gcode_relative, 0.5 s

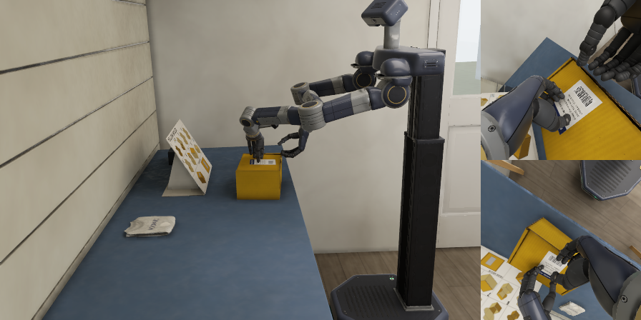R 468 -72 190, 93 -15 -33, -34 -3 -94, 25, tips 15 27 124, 21 66 125, 4 67 125, -13 67 122, -28 69 109. L 571 -71 148, 0 0 -100, 18 98 0, 36, tips 15 -22 124, 21 -72 126, 4 -73 125, -13 -73 122, -28 -75 110. Base. Camera 591 1900 728, 3 -96 -29, -100 -2 -4

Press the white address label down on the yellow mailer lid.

T1 G91 G1 X-16.9 Y-37.2 Z20.8 A2.5 B4.0 C-5.0 S40.0
T1 M100 (thumb) -0.2 -6.8 0.0
T1 M100 (index) 0.1 7.5 0.0
T1 M100 (middle) -0.1 7.3 0.0
T1 M100 (ring) 0.0 6.6 -0.2
T1 M100 (little) 0.0 6.5 0.0
T2 G91 G1 X24.2 Y0.0 Z-1.6 A0.2 B0.2 C8.4 S35.6
T2 M100 (middle) -0.1 1.5 0.0
